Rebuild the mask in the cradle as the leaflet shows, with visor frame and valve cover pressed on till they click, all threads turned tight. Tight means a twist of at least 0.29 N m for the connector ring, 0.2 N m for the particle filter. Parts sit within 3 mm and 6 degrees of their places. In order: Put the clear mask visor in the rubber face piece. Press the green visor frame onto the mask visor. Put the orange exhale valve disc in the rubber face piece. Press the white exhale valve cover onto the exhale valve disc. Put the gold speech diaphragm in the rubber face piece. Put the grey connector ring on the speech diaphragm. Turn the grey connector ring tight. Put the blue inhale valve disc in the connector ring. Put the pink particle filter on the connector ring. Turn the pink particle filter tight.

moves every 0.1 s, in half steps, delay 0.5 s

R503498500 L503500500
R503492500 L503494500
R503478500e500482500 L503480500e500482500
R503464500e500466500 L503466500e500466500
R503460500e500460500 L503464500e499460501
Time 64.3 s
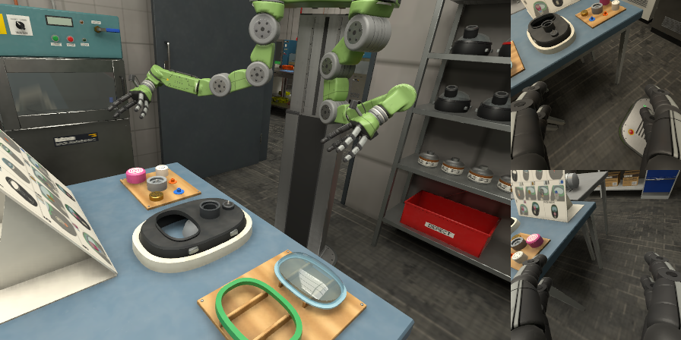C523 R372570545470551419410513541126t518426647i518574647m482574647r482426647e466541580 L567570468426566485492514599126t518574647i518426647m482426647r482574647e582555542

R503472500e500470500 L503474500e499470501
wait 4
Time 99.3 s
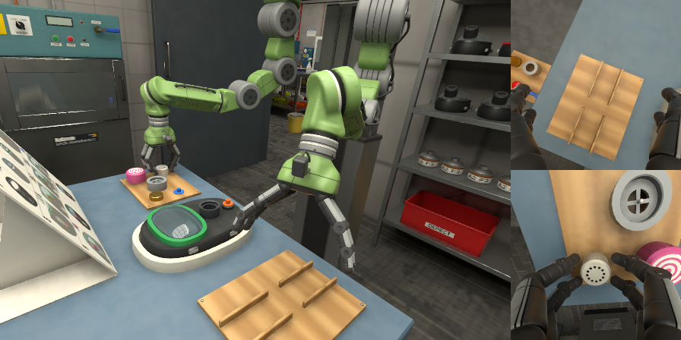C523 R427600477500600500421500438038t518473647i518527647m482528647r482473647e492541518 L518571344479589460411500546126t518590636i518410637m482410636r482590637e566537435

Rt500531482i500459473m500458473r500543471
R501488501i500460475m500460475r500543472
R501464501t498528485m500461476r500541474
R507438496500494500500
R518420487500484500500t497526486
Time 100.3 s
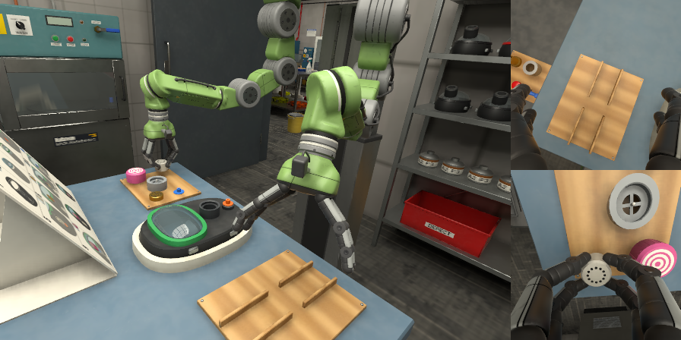C523 R427593476500600500422499437014t521487645i518517646m482517646r482484646e492538518 L518571344479589460411500546126t518590636i518410637m482410636r482590637e566537435

R578498422500442497500
R578500425499440499500
R578498425499438499500
R578498425500436500500
R580498424500436500500
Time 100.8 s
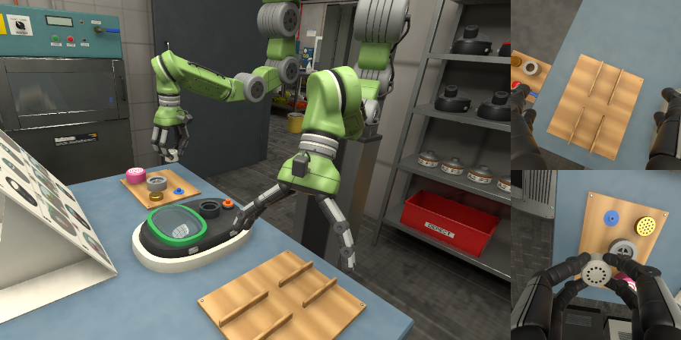C523 R441580462499600500448499415014t520486645i518517646m482517646r482484646e496534514 L519571344479589460411500546126t518590636i518410637m482410636r482590637e566537435

R580500424499438499500i501460475m501461476r501541474
R577498424499442499500i501460475m501461476r501541474
R577502424499446499500i501460475m501461476r501541474
R577506427499450499500i501460475m501461476r501541474
R566512439499454499500i501460475m501461476r501541474
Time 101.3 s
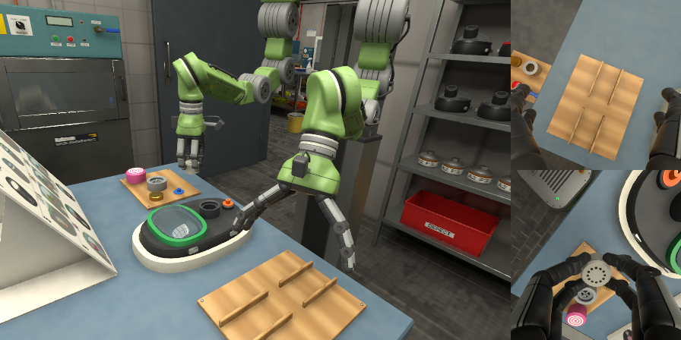C523 R459580443499600500494500400014t520487645i518517646m482517646r482484646e501533506 L518571344479589460411500546126t518590636i518410637m482410636r482590637e566537435

R547518456499458499500i502460475m502461476r502541474
R528520475499468499500i502460475m502461476r502541474
R512510492497484500500i502460475m502461476r502541474
Ri502460475m502461476r502541474
Rt497526486i502460475m502461476r502541474
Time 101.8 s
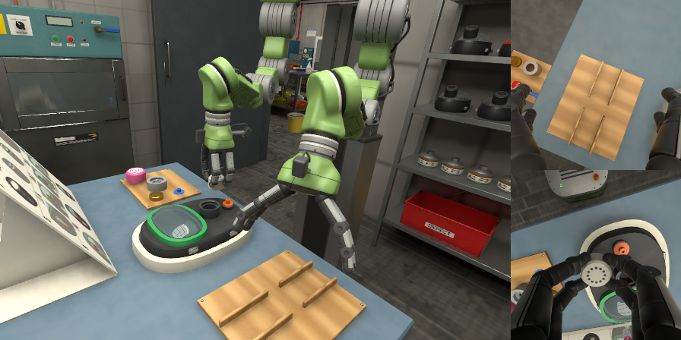C523 R481581421499600501550501413014t520487645i518517646m482517646r482484646e505531493 L519571344479589460411500546126t518590636i518410637m482410636r482590637e566537435

Ri502460475m502461476r502541474
Ri502460475m502461476r502541474
R499500501i502460475m502461476r502541474
R500506503499500499500i502460475m502461476r502541474
R498512504i502460475m502461476r502541474
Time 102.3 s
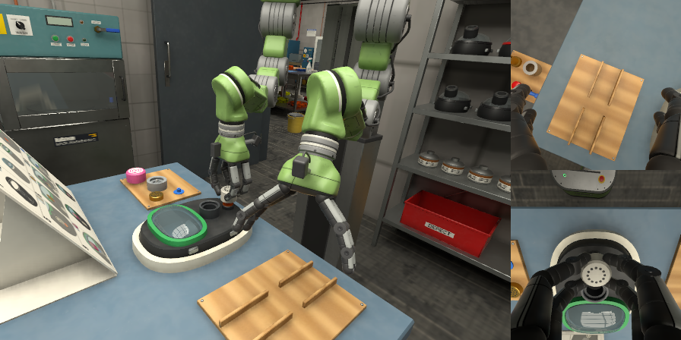C523 R488585414500600500568500427014t520487645i518517646m482517646r482484646e507532488 L519571344479589460411500546126t518590636i518410637m482410636r482590637e566537435

R498514507499500499500i502460475m502461476r502541474
R498514504i502460475m502461476r502541474
R500512503497500500500i502460475m502461476r502541474
R500510503i503460474m503461475r502541473
R501510504i503460474m503461475r503541473
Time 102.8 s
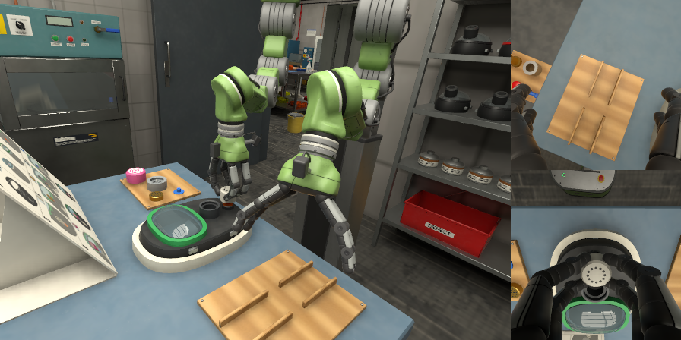C523 R488585414500600500568500427015t520486645i518517646m482517646r482484646e507532488 L519571344479589460411500546126t518590636i518410637m482410636r482590637e566537435

R500508503i503460474m503461475r503541473
R500506503i503460474m503461475r503541473
Ri503460474m503461475r503541473
Ri503459474m503461475r503541473
Rt496526486i503459474m503461475r503541473
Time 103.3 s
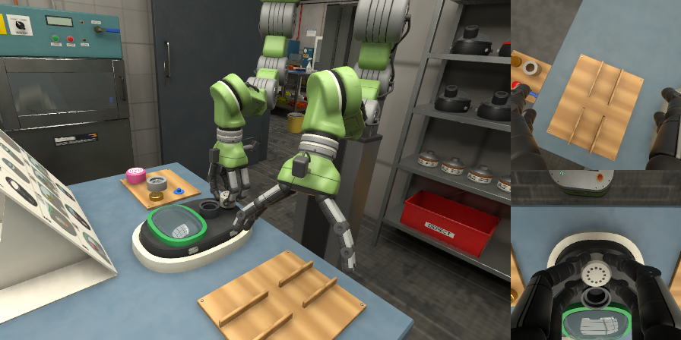C523 R488589414501600498568498427015t520486645i518517646m482517645r482484646e507534490 L519571344479589460411500546126t518590636i518410637m482410636r482590637e566537435

Ri503459474m503461475r503541473
R500506503i503459474m503460475r503541473
R500516503t497526486i503459474m503460475r503541473
R500520503i503459474m503460475r503541473
R500526503i503460474m503460475r503541473
R500528503501500499500t499527485i500460475m500461476r500541475
R500528503
